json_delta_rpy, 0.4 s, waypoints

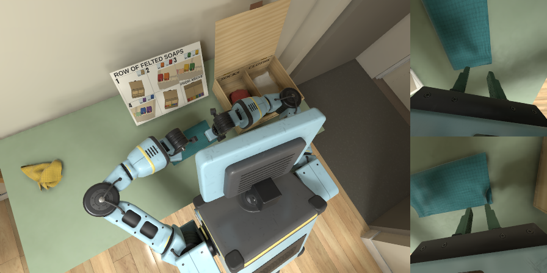R 427 -67 892, 7 7 -100, 5 -100 -6, 28. L 439 140 903, 3 11 -99, -94 34 1, 40. Base. Camera 224 201 1868, 22 -23 -95, -49 -87 10

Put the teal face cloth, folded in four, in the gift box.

{"right": {"position": {"x": -0.3, "y": 1.3, "z": 1.3}, "rotation": {"roll": -0.3, "pitch": -0.1, "yaw": -0.1}, "grip": 0.55}, "left": {"position": {"x": 0.8, "y": -1.5, "z": 1.6}, "rotation": {"roll": 0.1, "pitch": 0.1, "yaw": -0.7}, "grip": 0.55}, "base": {"forward": 0.1, "left": -0.2, "turn_left": 0.0}}
